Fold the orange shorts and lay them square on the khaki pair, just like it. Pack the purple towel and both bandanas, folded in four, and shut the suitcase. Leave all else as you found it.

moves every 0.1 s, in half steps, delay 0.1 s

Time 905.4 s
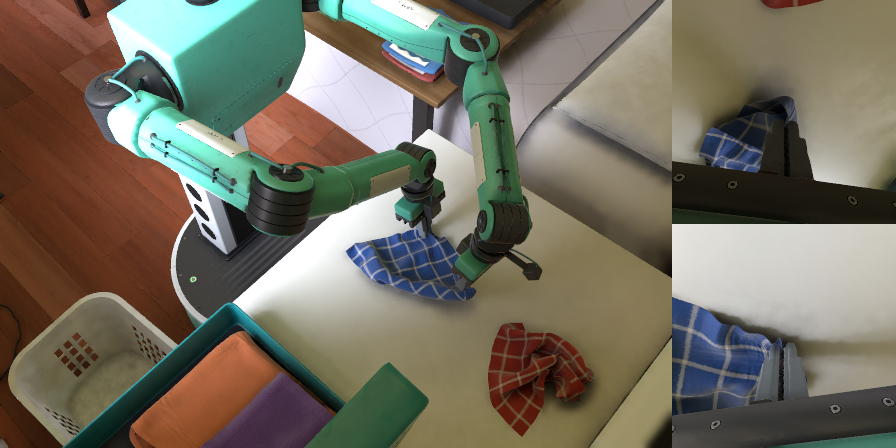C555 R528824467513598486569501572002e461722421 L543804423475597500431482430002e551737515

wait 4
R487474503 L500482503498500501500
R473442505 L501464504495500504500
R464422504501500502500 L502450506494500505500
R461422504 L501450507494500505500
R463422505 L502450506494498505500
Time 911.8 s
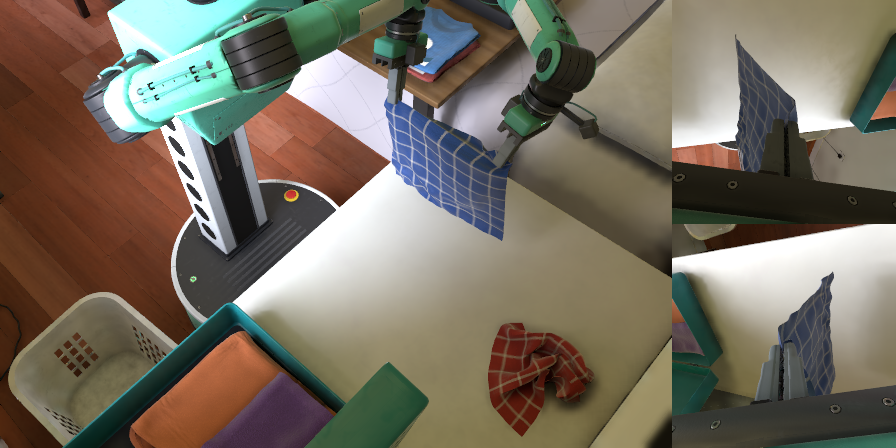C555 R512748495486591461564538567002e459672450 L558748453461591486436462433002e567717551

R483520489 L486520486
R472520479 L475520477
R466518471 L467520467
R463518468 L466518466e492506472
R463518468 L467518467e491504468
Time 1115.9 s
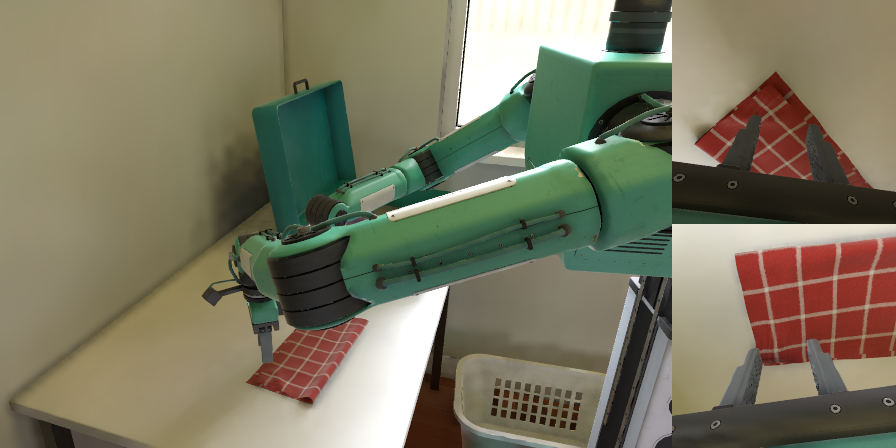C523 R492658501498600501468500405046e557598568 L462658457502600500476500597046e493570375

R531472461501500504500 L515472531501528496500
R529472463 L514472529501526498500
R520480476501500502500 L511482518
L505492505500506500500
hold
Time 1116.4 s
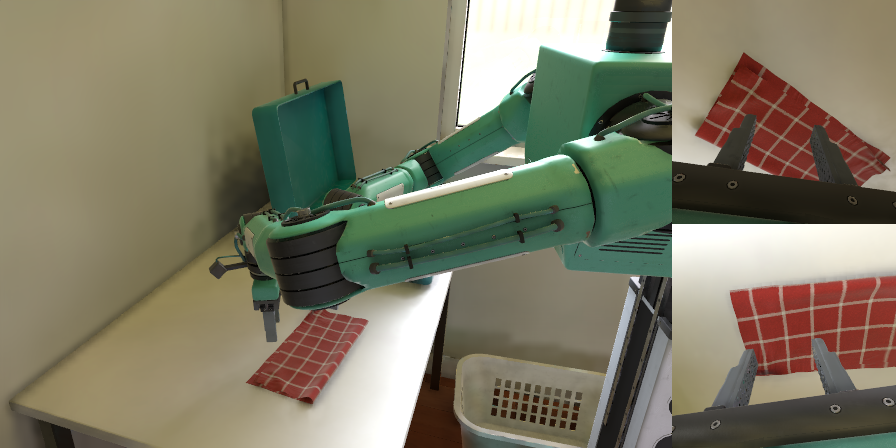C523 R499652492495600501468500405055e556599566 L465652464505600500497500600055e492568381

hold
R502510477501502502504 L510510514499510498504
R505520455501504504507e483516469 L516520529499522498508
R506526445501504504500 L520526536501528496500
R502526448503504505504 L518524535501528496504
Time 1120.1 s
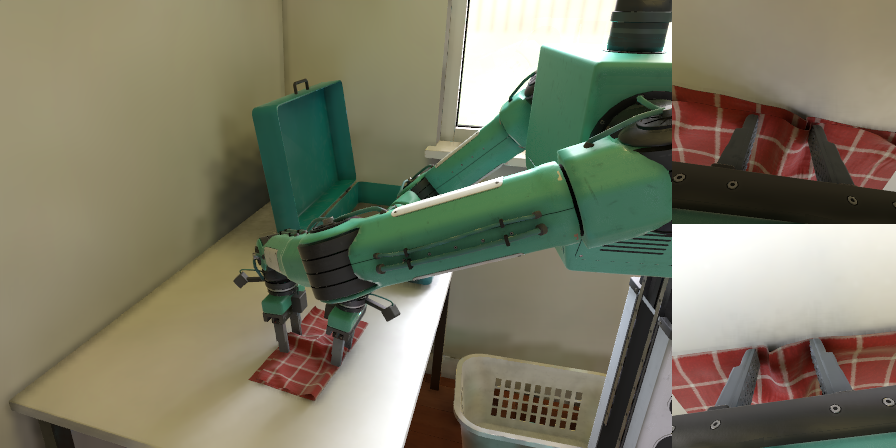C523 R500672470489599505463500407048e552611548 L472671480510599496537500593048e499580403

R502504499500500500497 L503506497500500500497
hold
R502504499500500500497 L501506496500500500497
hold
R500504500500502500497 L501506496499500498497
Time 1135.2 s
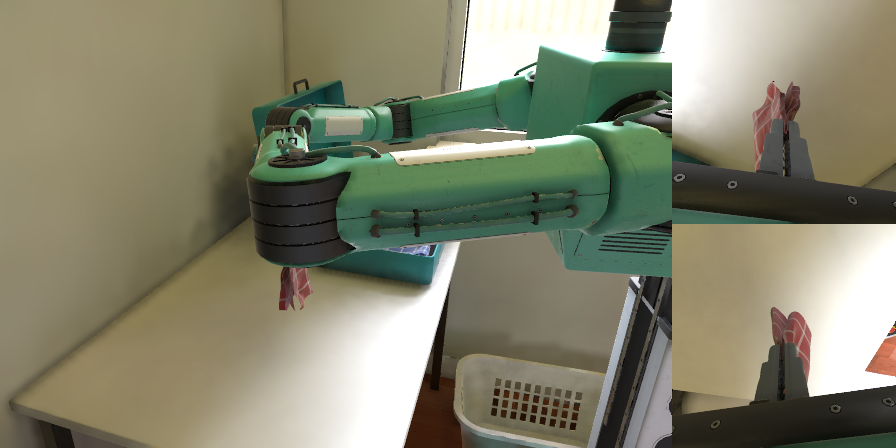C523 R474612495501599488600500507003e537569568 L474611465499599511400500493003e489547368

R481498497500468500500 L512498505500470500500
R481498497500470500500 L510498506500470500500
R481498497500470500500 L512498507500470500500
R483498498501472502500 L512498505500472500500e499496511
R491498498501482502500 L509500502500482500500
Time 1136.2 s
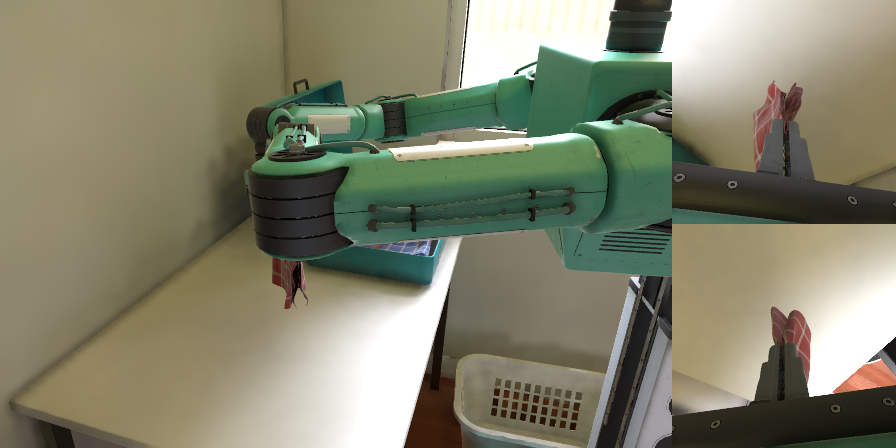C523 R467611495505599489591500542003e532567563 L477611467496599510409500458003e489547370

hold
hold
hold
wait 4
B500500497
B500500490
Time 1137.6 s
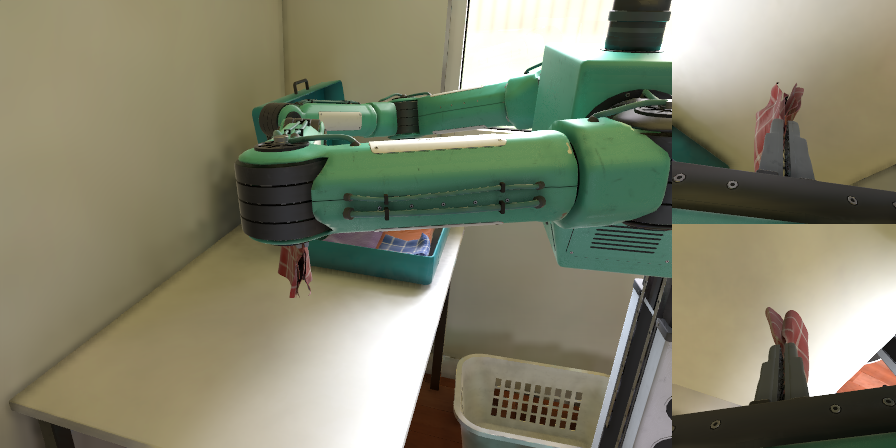C523 R471611505504599489594500535003e544567570 L479611477496599510406500465003e483547382

B500500430
B500500425
B500500420
B500500418
B500500418
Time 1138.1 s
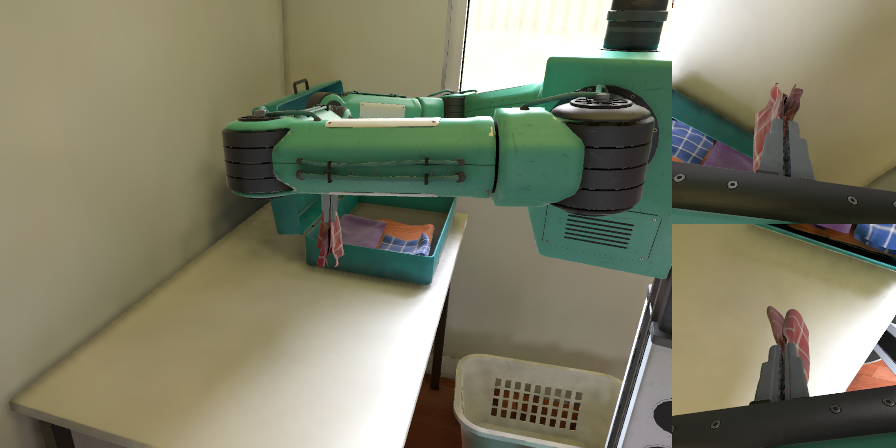C523 R494611542501599488600500508003e580567584 L495611513499599511400500491003e473547417

B500500420
B500500422
B500500428
B500500435
B500500443
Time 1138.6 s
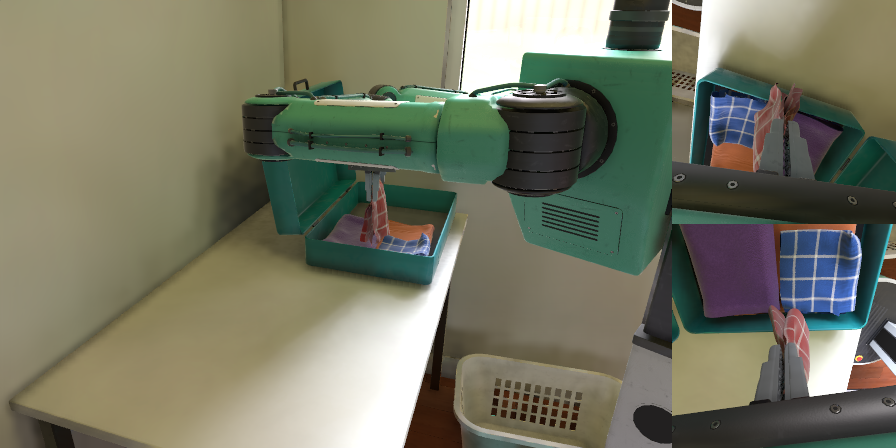C523 R526611570497599488598500482003e622567589 L518611542502599510402500517003e473547459

B500500452
B500500462
B500500472
B500500485
hold
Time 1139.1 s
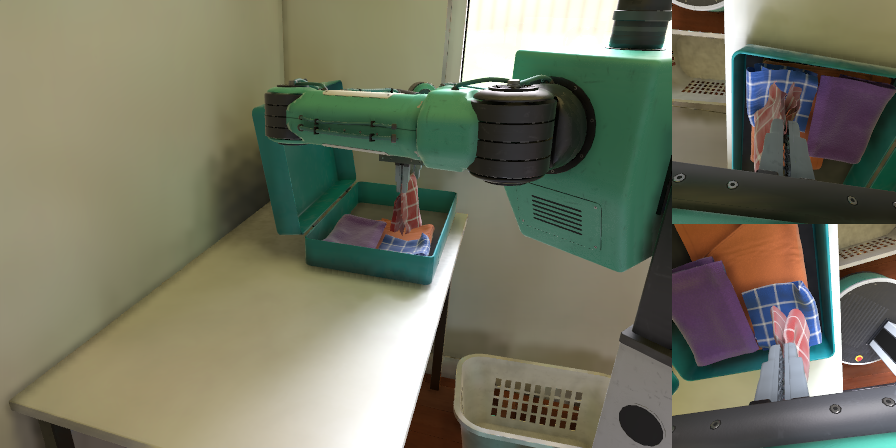C523 R552611585495599489593501464003e647567585 L539611558504599510407500536003e478547482

hold
hold
hold
hold
hold
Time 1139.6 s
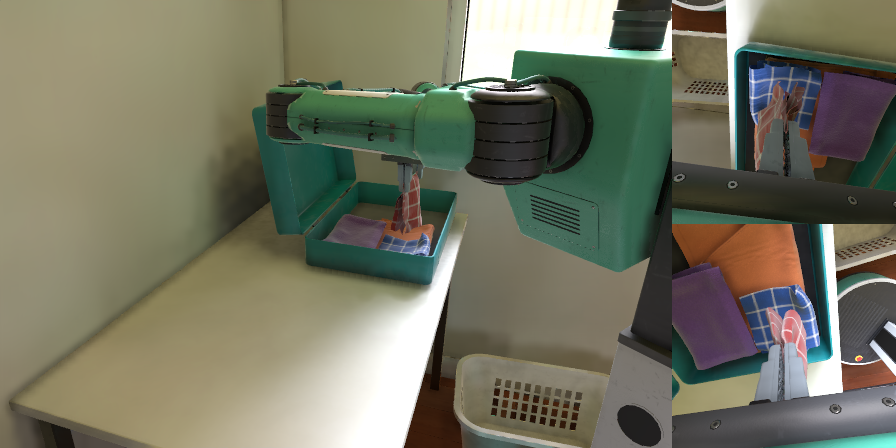C523 R553611585495599489593500463003e648567585 L540611559504599510407500536003e478547483

R488502526501500502500 L488502526501500502500
R475508554502500506500 L477508554502498506500
R469512570502498506500 L473512567502498506500
R469512570503498505500 L473512567503498505500
R469508568503500505500 L473510567504498507500
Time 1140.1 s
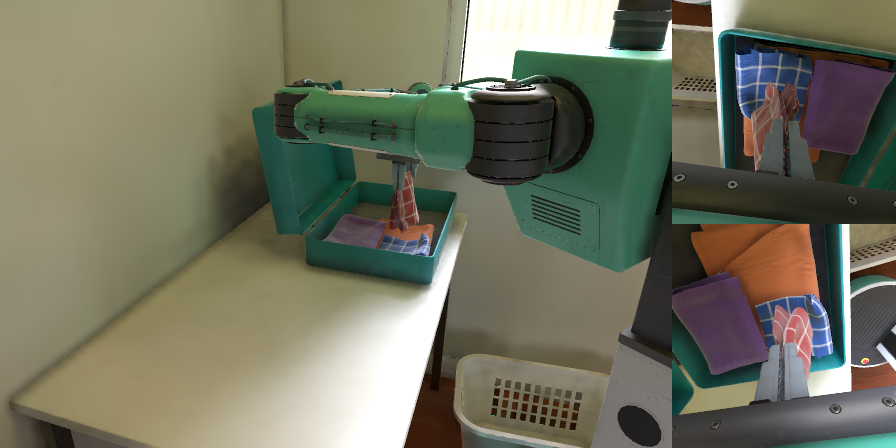C523 R549613595493599489593503464003e644566585 L536612568501599510407497536003e482548487

R470506566504500507500 L474508565504496507500e538500535
R470506566504498507500 L474508565504496507500
R471508568504498507500 L473508567504498507500
R469510568504500507500 L472510566504498507500
R469510568503500505500 L472510566503498505500
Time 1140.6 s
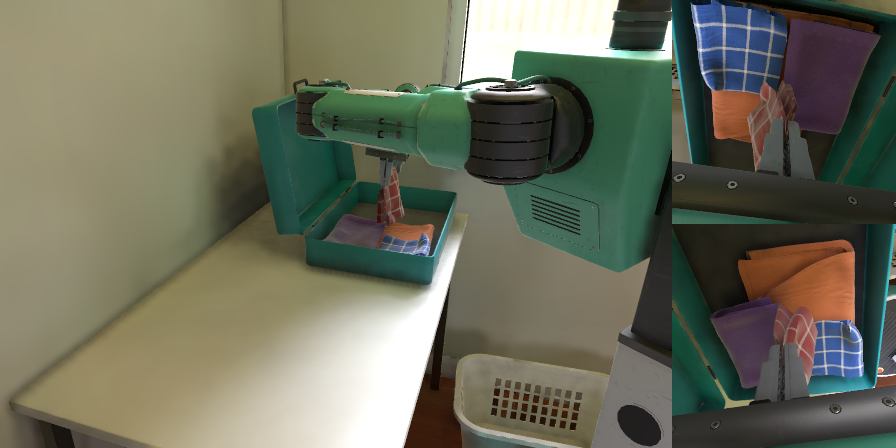C523 R541616613487599491593509465003e634565583 L529615586495599512406492533003e492549496

R468508567503498505500 L472510566503498505500
R471506562503498505500 L475510561502498506500
R481504538503500505500 L485504537502498506500
R495500512 L495500512
L499496496502500501500
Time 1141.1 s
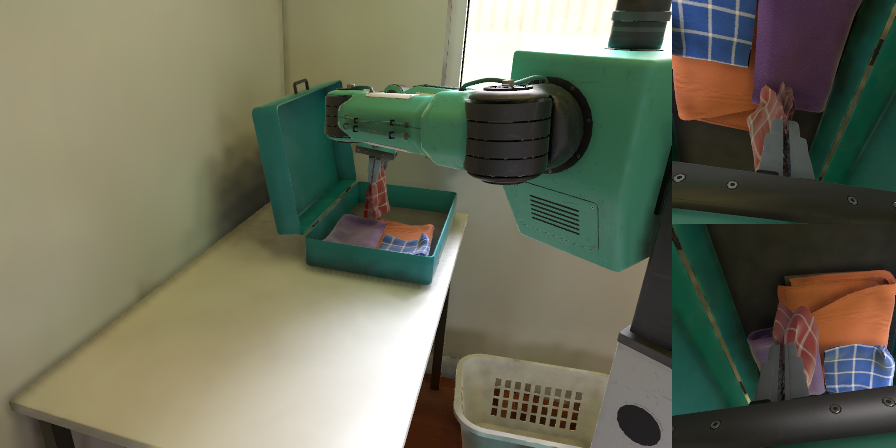C523 R533619630483598492593513466003e619562579 L522618602491599513406487531003e505551504

hold
hold
hold
hold
hold
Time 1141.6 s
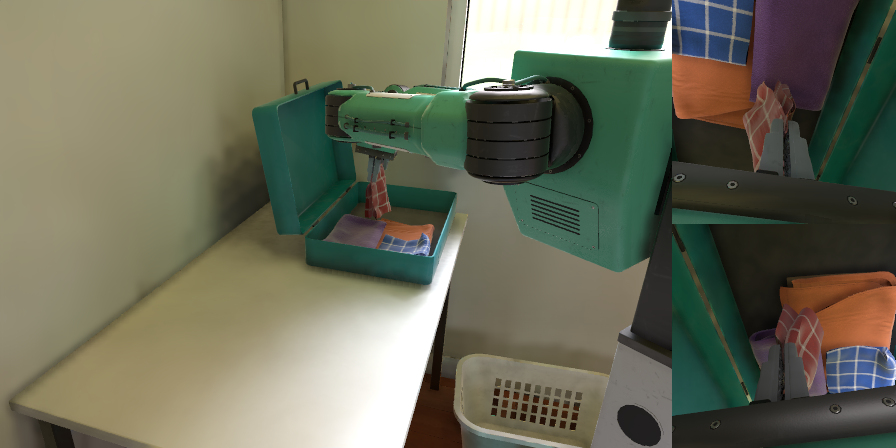C523 R534619630483598493593514466003e620562579 L522618602490598514406486531003e505551504

hold
hold
hold
hold
hold
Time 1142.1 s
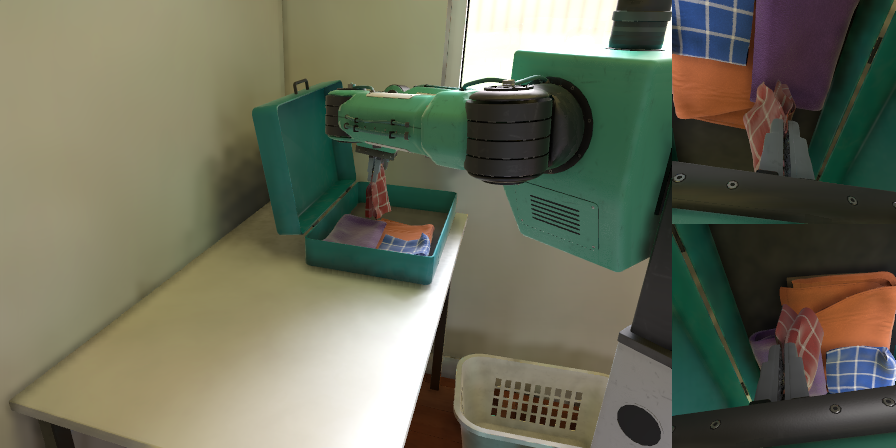C523 R534619630483598493593514466003e620562579 L522618602490598514406486531003e505551504

hold
R502510499503502505500 L502512499502500506500e517502510
R504524501505502509500 L503526503505500511500
R507534504506502513500 L505532505506498513500
R507532504506502513500e522520504 L505532505506498513500
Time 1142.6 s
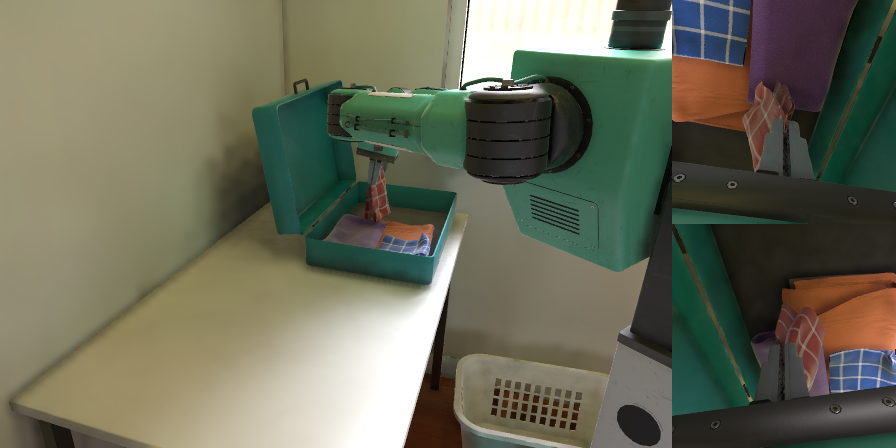C523 R534622630480598495592517466003e622564580 L522621603487598516406482531003e506551505

R510526499503502510500 L510524499503500512500
R512516492502500508500 L514518492502500508500
R516512490502500508500 L516514490503498505500
R518514489504502507500 L518514489503498505500
R518514491503502505500 L518512489502500506500
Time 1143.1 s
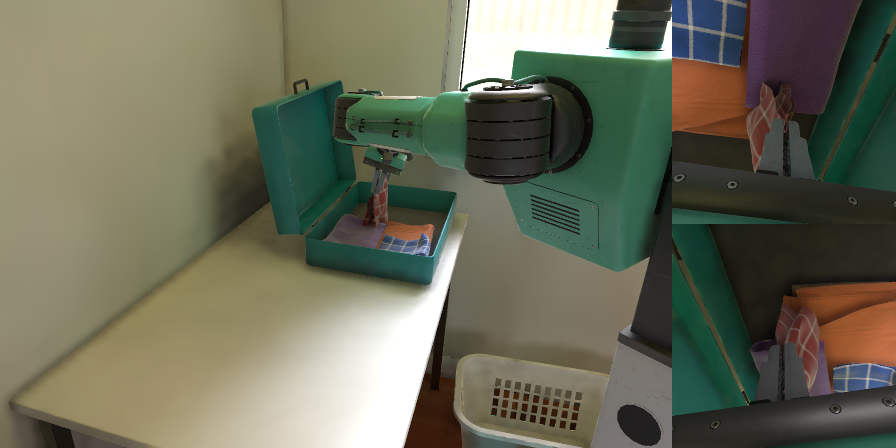C523 R537628630471596498590527466003e632570581 L525627603478596518408473529003e509554506

R518514491502500506500 L518512491502500506500
R520512490502500506500 L520512490502500506500
R524510489502500506500 L522512488502500508500
R525512487502500506500 L524512487502500508500
R526512489502502508500 L525512487503498505500
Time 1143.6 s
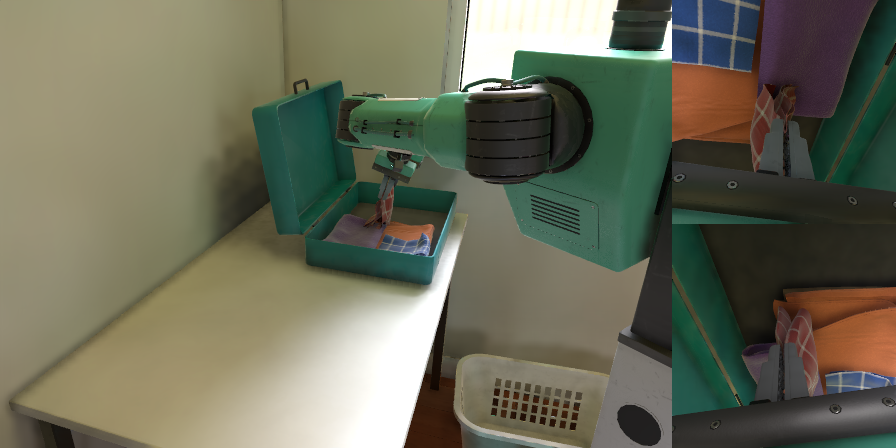C523 R542632628466594500588532466003e642574582 L530631601472594520410468528003e511556507

R525512487502502506500 L524512487503498505500
R524512487502500506500 L524512487502500506500e519504507
R526514489502500506500 L525514487502500506500e521504509
R528516488502502506500 L529514486502500506500
R530514488503502505500 L529516486502500506500
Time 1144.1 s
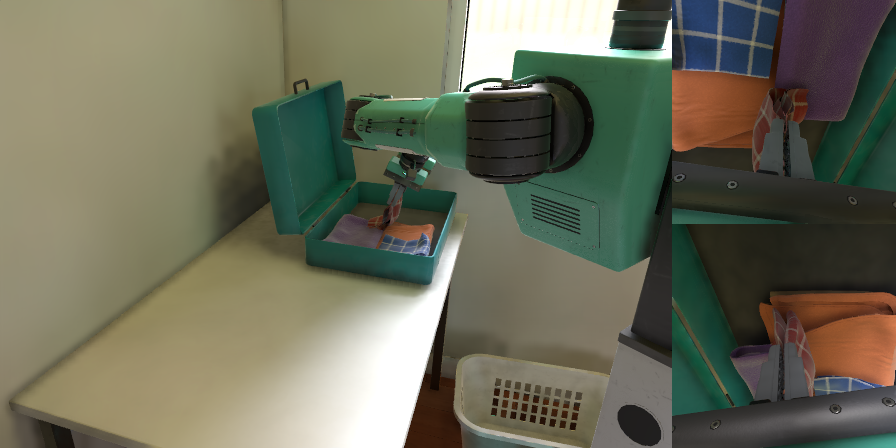C523 R549636626461592502586537465003e653578582 L537635599467592522411462527003e514556508

R529514486504500507500 L529516486502500506500
R527514486502500508500 L529516486503498505500
R528516488502500506500 L527514486503498505500
R526518489502500506500 L525516487502500506500
R525520487502502506500 L525518487502500506500
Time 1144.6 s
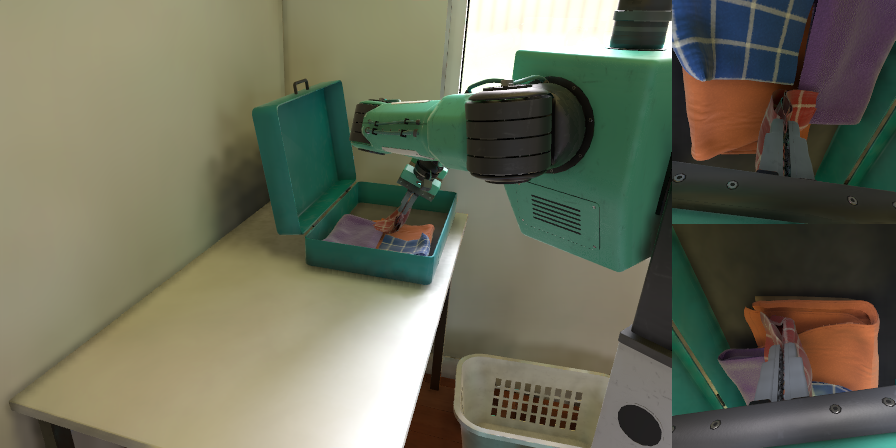C523 R556641624456590504583543466003e664581580 L545640596462590523413457525003e518559509

R526520489502502506500 L525520487502500508500
R526518489503500505500 L525518487502500508500
R526518489503500505500 L526518489503498505500
R524518489502502506500 L524518489503498505500
R520518490502502506500 L520520488
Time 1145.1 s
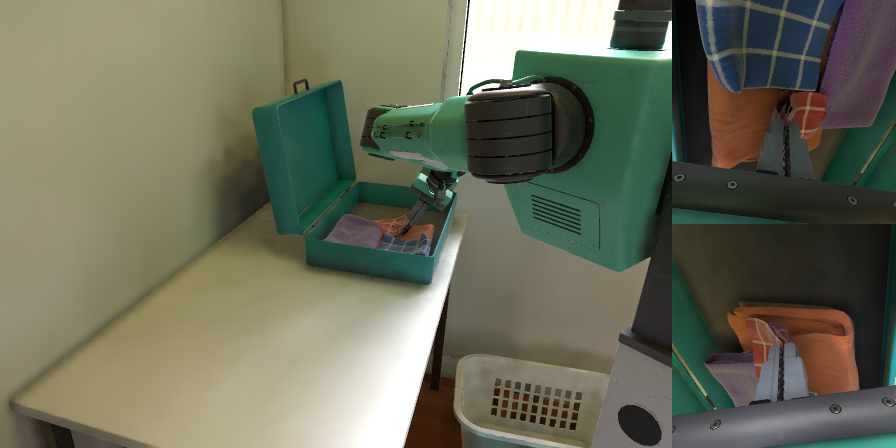C523 R563646621451587506581548466003e673584577 L552645594457587524416452524003e524562511

R516518491 L516518491501500504500
R514518492501500504500 L512516492501500504500
R512516492 L514516490501500504500e524510504
R514518492501500504500 L516518490e524510504
R514516492 L514516492501500502500
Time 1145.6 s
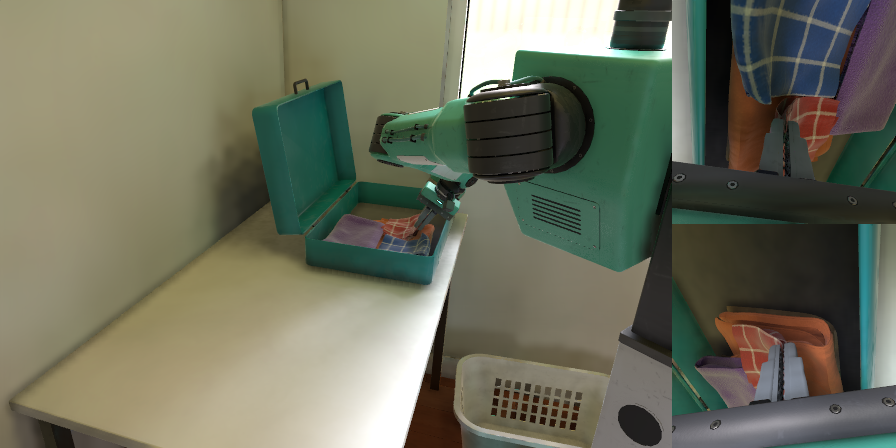C523 R568651620448585507579551466003e678587575 L556650592454585525417449523003e529566511

R509510494 L509510494501500502500
hold
hold
hold
R503496497 L503496495
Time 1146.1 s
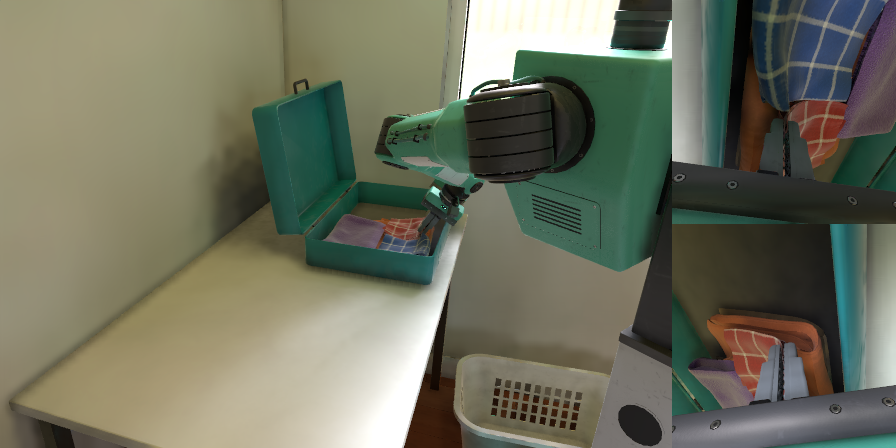C523 R570654619447584507578552466003e680588574 L558654592453584525418447523003e532567511

R507498496 L507498494
R509498495502500501500 L507498494
R509498495502500501506 L507498494502498499510
L503498495502498499506
hold
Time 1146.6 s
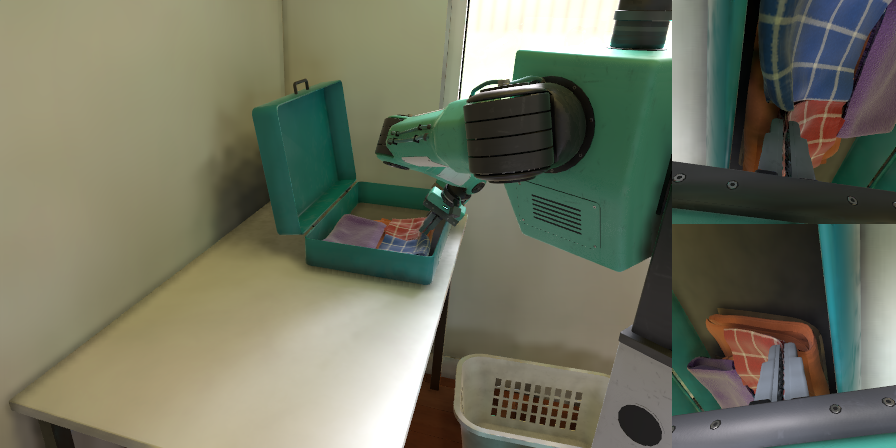C523 R571654618446584508578553467003e682587574 L560654591453584526418447522012e532567512

hold
R499496496500500500509 L499496498500500500508
hold
hold
hold
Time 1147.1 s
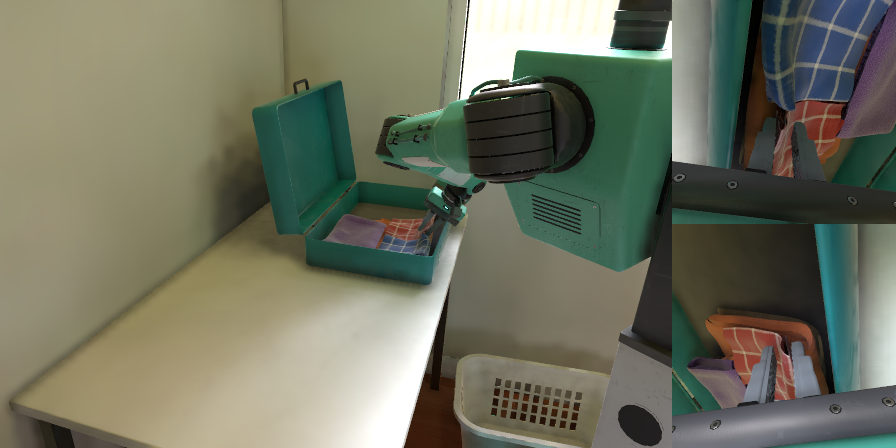C523 R572654618446584508578553466016e683587574 L560654591453584526418447522016e532567512

R499498498500500500509 L499498496500500500509
hold
hold
hold
R507486494 L507488494
R514476492 L514478492
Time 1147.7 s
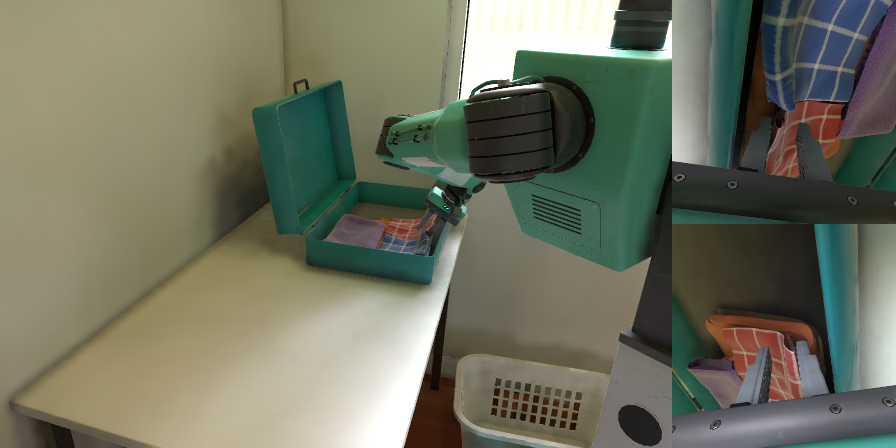C523 R572654618446584508578553466025e682587574 L560654591453584526418447522025e532567512

R518472491 L518472491
R518474491 L520472490
R516474490 L518474491500502500500
R514472492499500498504 L516474491500502500504
R507466496497498490500 L505468495498502492500
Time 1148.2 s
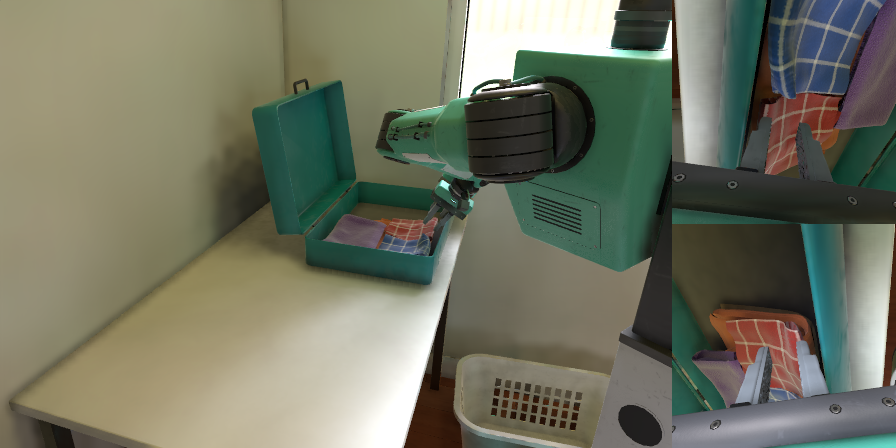C523 R576648617446584508578553466025e688584573 L565648589453584526418447522025e532564512

R498462499493498481504e471474522 L496462499493502483506
R491460498492498477500 L490460501492502477500
R489460499494496477505 L489462497492502477506
R488464501494496477500 L481464484492502477500e446480485
R484468502491496475506 L473468470491502475505
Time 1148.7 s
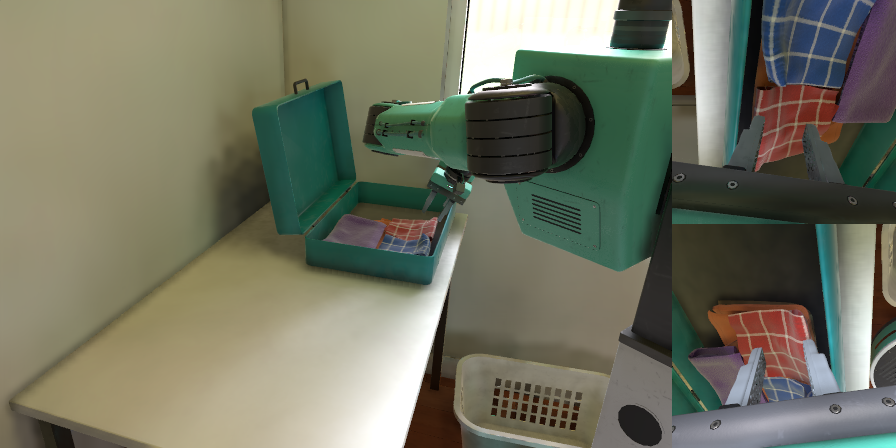C523 R575640617459591503585539466038e683578578 L564639589466591522412460526039e524560511

R480470501491498475500 L465470462491502475500
R478470502493498475505 L462470460491502475506
R480470503493496475500 L464470460491502475500
R484470502492496477500 L469472463492502477500
R490478501494498487500 L481482474496502486500
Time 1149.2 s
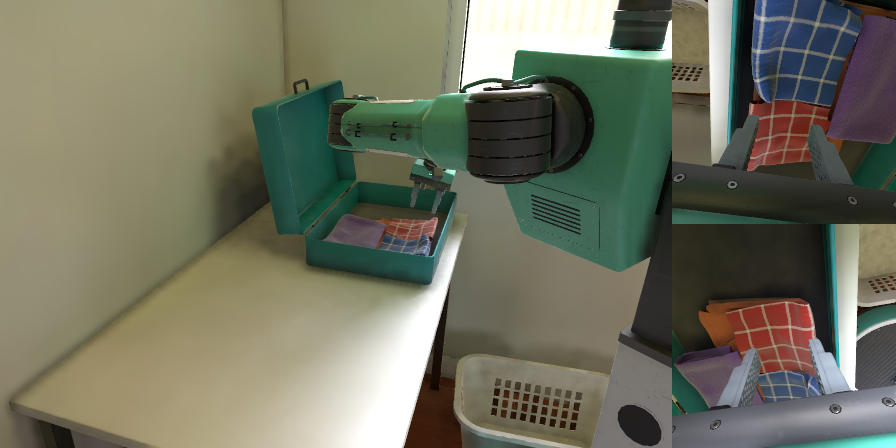C523 R571633618478597495592519466049e667573583 L557632582485598516407480530050e504557503

R498492499498500494500
hold
R501498498
R497502497502500499497 L498502499498500499497
R491520496501500496500 L493522506495500497500
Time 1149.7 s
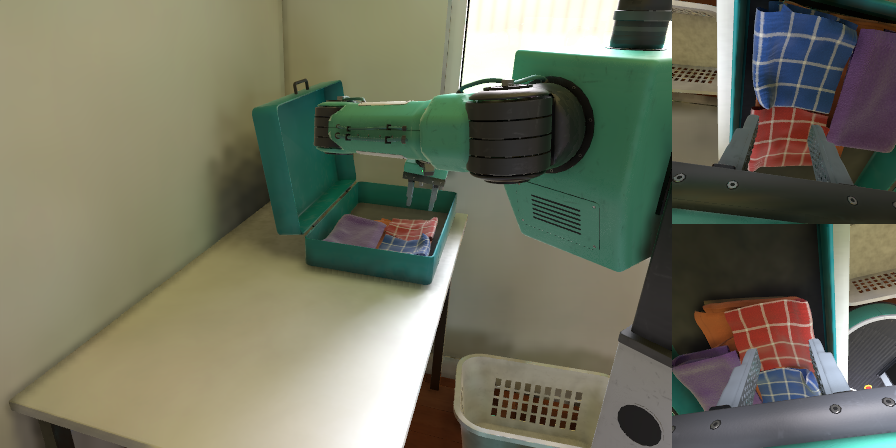C523 R570630619486599492594510466049e662571584 L554629578493599514406489531050e499557500

R487542499502500491497 L494542516494500493497e523524510
R486554502502498491500 L495554520494502491497
R486554502502498491497 L493554521492502492497
R485554500501500489500 L495554520492502494497
R485550500504500491497 L495552518494500493497
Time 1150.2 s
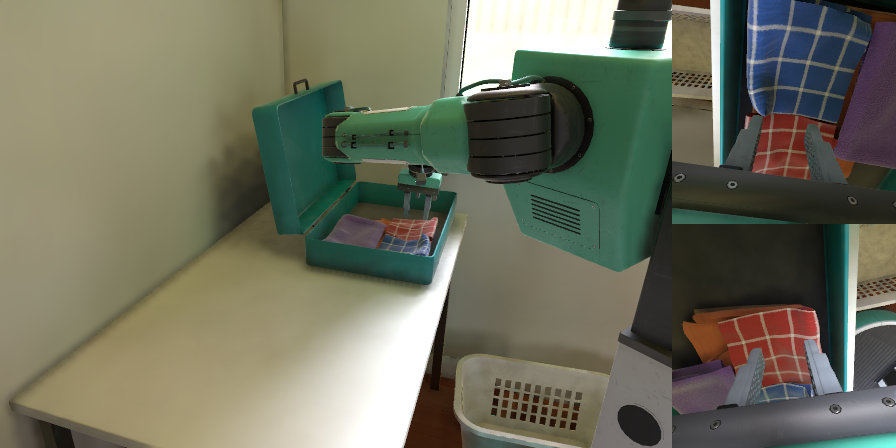C523 R567641619493599493594504467040e654575583 L552640582499600508406496533042e504563501

R494542500502500493500 L496544509497500497497
R501534498501500498497 L500532500499500498497
R505528495 L507528496500500500497
R507526494500500500497 L507526494500500500497
R512518492 L514518492500500500497
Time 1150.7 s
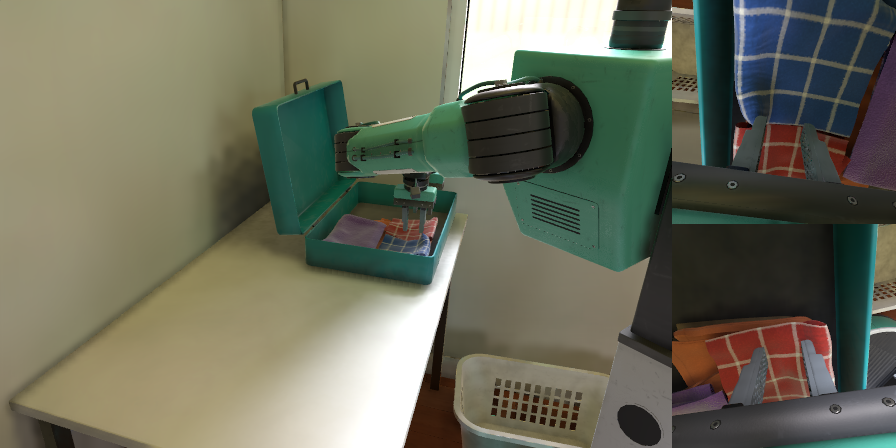C523 R565652619498600494595500467034e648579581 L552651585502600504406500533035e510570502

R522510490500500500497 L520510490500500500497
R528502488e524496504 L526504489502500499497
R527502486501500502497e522498504 L525502487502500499497
R520504490 L520506488500500500497
R512510492500500500497 L514510492500500500497
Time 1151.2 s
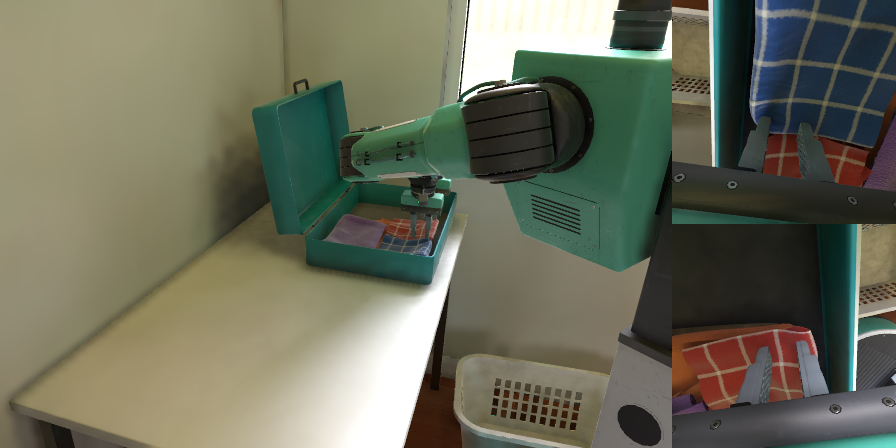C523 R571655617497600494595500467025e654580581 L557655583502600505406500533027e512573502

R509512495 L511512495500500500497
R511514493500500500497 L509514494500500500497
R511514493 L511512493500500500497e514504505
R511512493500500500497 L511512493500500500497
L505506495500500500497
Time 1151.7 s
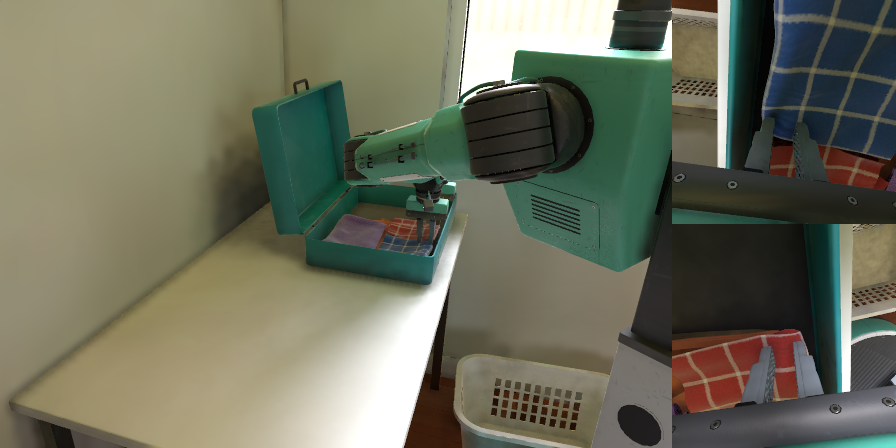C523 R574659616497600494595501467019e657582580 L560658582502600504406501533020e514575503

R501500498502500499497 L501502496500500500497
L499498498502500499497
R499498496500500500497 L499496498502500499497
L499498496500500500497
R501498498500500500497 L499498496500500500497
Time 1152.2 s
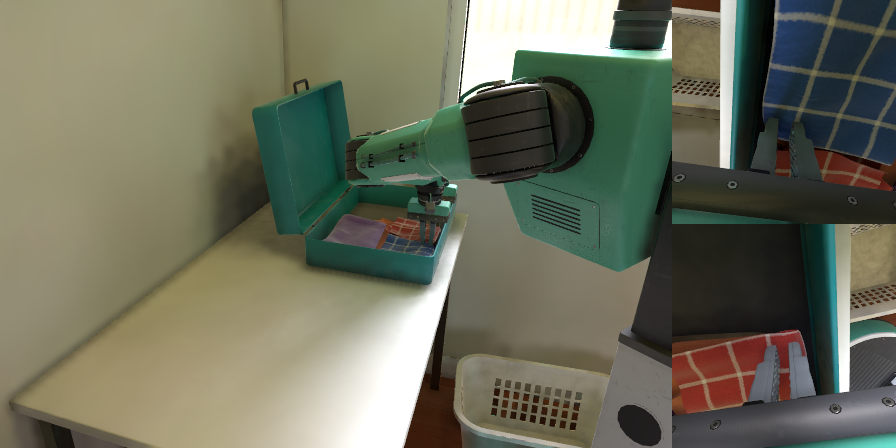C523 R575660616497600494595501467010e658582580 L561659582502600505406500533012e515575503

L501498498500500500497
R499496498500500500497
L499498498500500500497
R499496496500500500507
L499498496500500500507
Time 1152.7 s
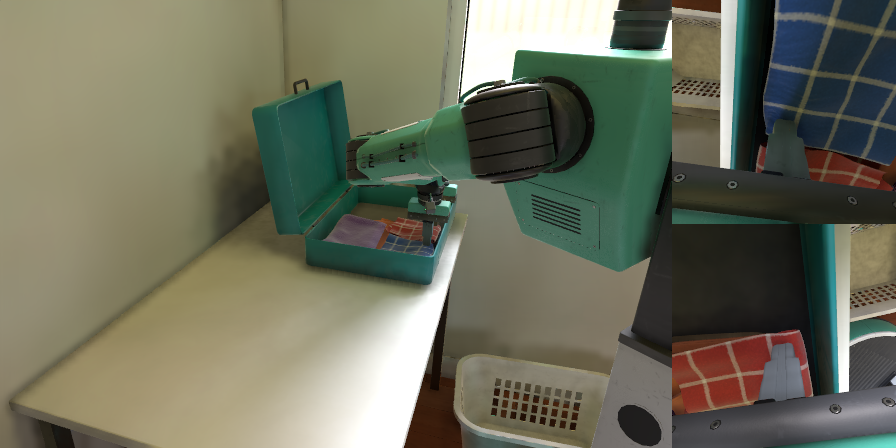C523 R575660616497600494595500467000e658582580 L561659582502600504406500533000e515575503

hold
hold
L499496498500500500497
hold
L499498498500500500507
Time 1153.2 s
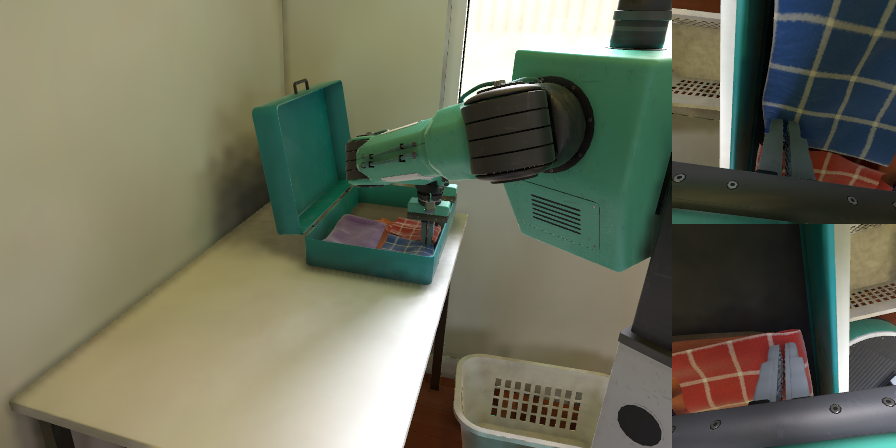C523 R575660616497600494595500467004e658582580 L561659582502600504406500533000e515575503

R499482498 L499482496
R498454499 L497456497502500501500
R496434499 L494436500502498501497
R496430499499500498500 L493430498500498500503
R483444482 L484442479500500500500e467470494
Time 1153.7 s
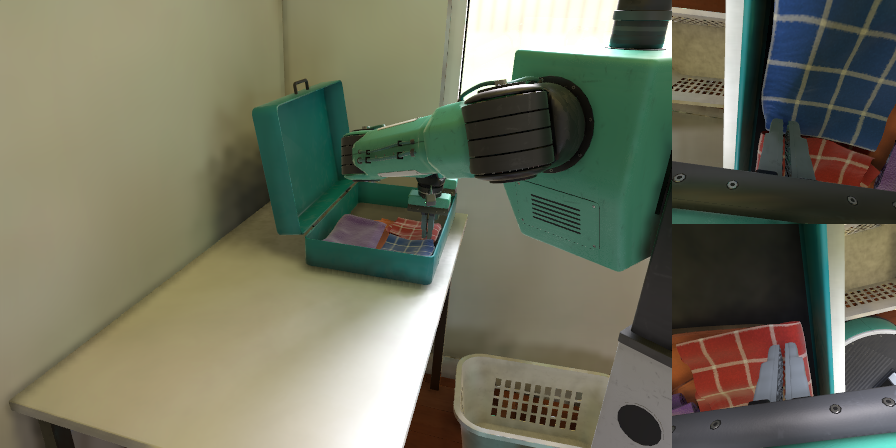C523 R574652616497600494595501467004e659579581 L561652582501600505405500533000e512571503

R465462456 L465462454e439474475
R453478432 L449478433e425482460
R447480427 L447482427e425486454
R463482446 L462486444
R484492473 L484492473
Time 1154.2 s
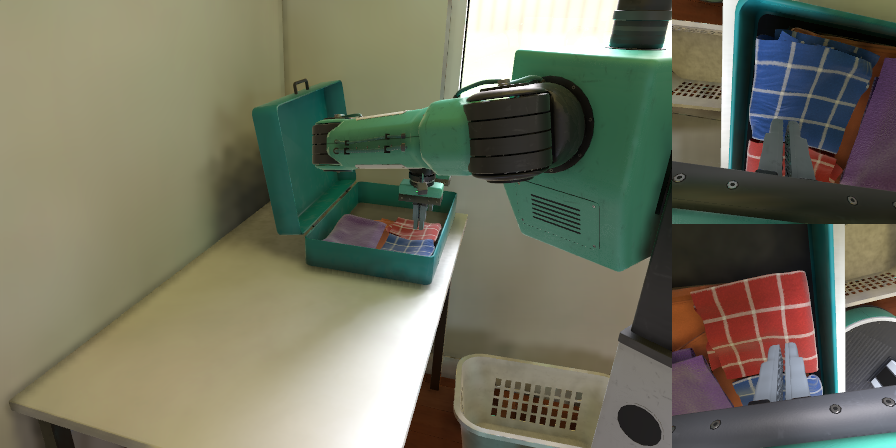C523 R565643605498600493595500467004e655577582 L552642570501600505405499533004e496564496

L498496494
hold
hold
R499492496 L499494496
R499482496e494482502 L499482496e502486501
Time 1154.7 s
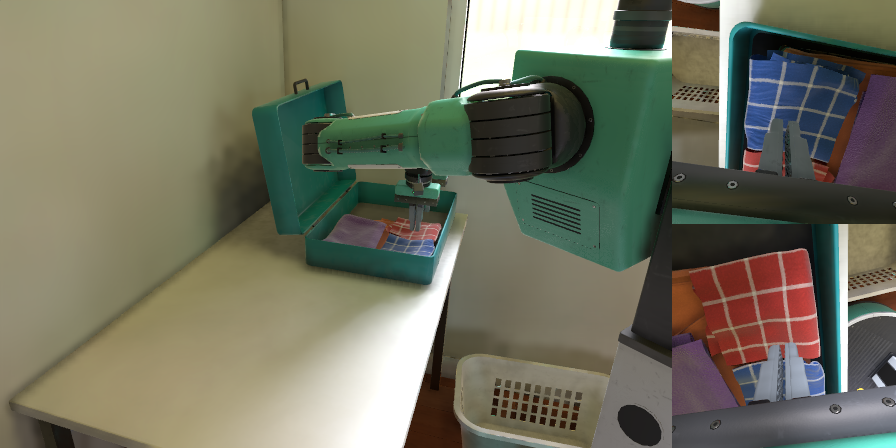C523 R564642602498600493595500467004e654577582 L550642567501600505405500533004e493564494

R499466498e494466500 L499468498e502470501
R499452498e494454500 L499454498e502458501
R501446496e494454500 L501446496e500454500
R499442498e494452502 L499442498e500452500
R499450498e494456500 L499450498e502458501
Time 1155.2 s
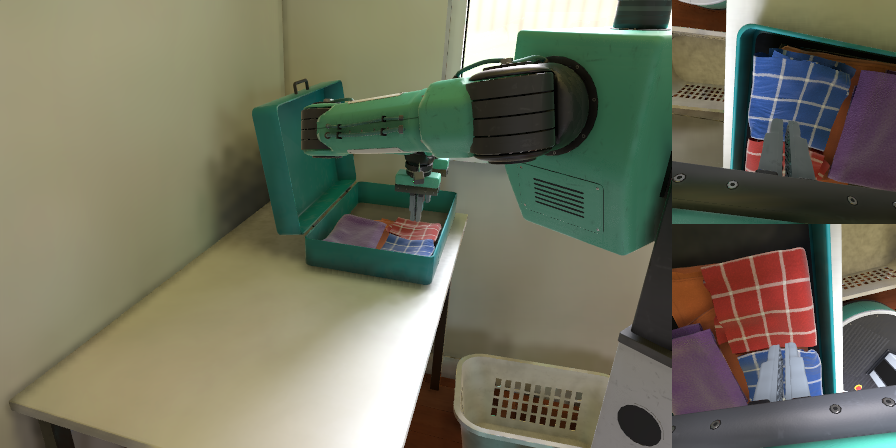C523 R563633602498600493595500467004e654569582 L550633567501600505405500533004e493555493

R499454498e494456500 L499454498e502458501
R501458496e494460500 L501458496e502460501
R499456496e494460500 L499458496e502462499
R501458496e493462498 L499458496e502462499
R499456498e493458498 L499456498e502458501
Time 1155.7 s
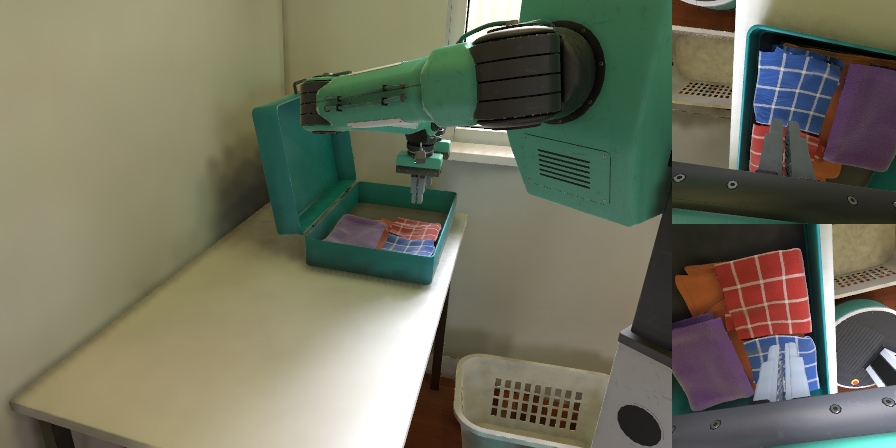C523 R563621602498600493595500467004e654557582 L550621567501600505405500533004e493544494

R499458498e494458500 L499456498e502458501
R499464498e491462498 L501464496e502466501
R501478496e493474498 L499478496e504478501
hold
L499498498
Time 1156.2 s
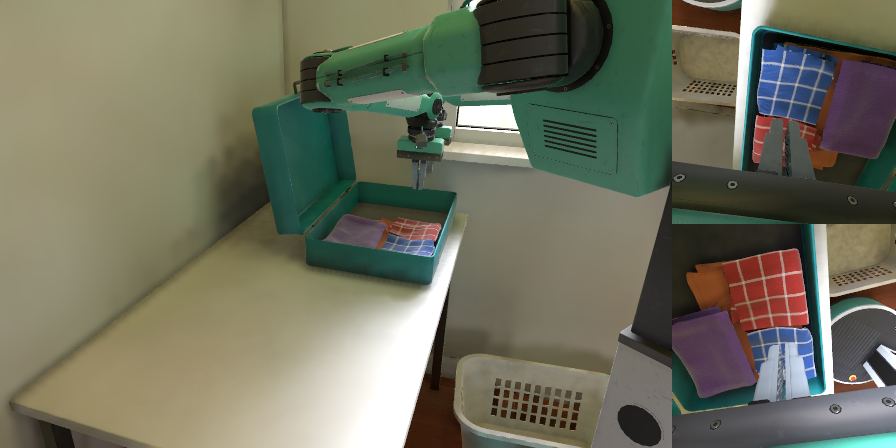C523 R563613602498600493595500467004e654547582 L550612567501600505405500533004e493534494

hold
hold
hold
R501496498
B500500501
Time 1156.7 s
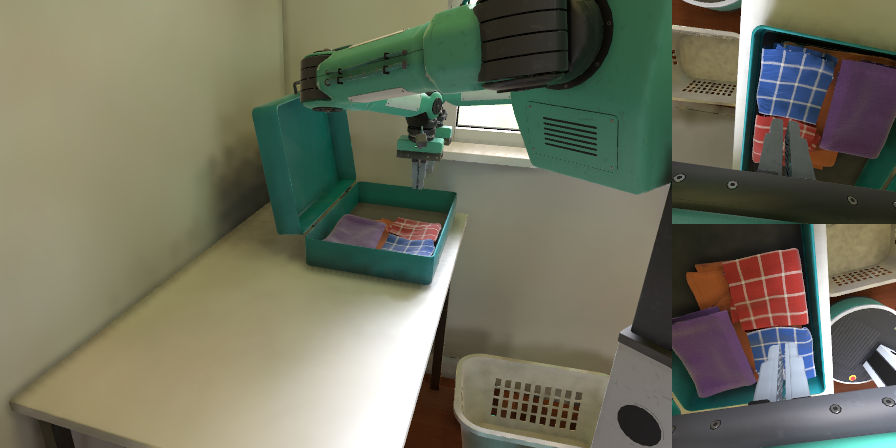C523 R563612602498600493595500467004e654547582 L550612567501600505405500533004e493534494

R504496499 B500500502
R508498500502502499500 B500500504
R513498501 B500500505
R513498501500502500500 B500500506
R515496502500504500500 B500500507
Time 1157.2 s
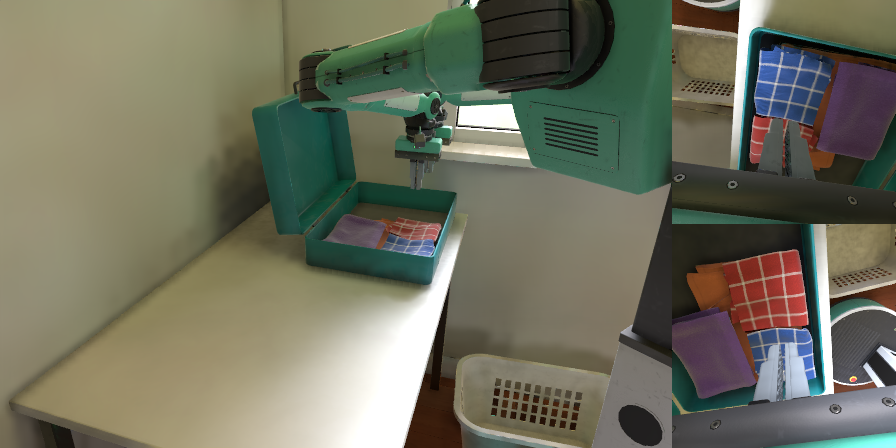C523 R563612602498600494595500468004e654547583 L548612567501600505405500532004e493534492

R519496503 B500500508
R522498504500504500500 B500500510
R524498504500504500500 B500500511
R526498503500504500500 B500500512
R531498506500506500500 B500500513
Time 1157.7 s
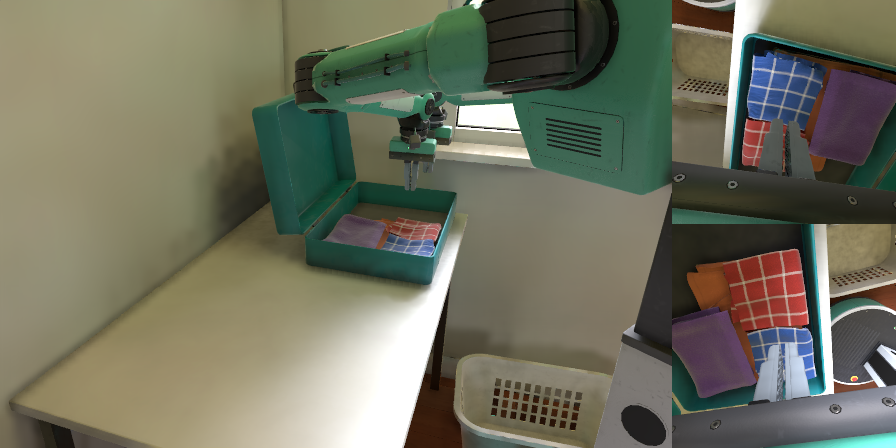C523 R563612602498600494595500468004e655547584 L544612564501600505404500528004e491534488

R531498506500506500500 B500500514
R533496508500506500500 B500500515
R535496507500506500500 B500500516
R539498508500506500500 B500500517
R539498508500506500500 B500500518
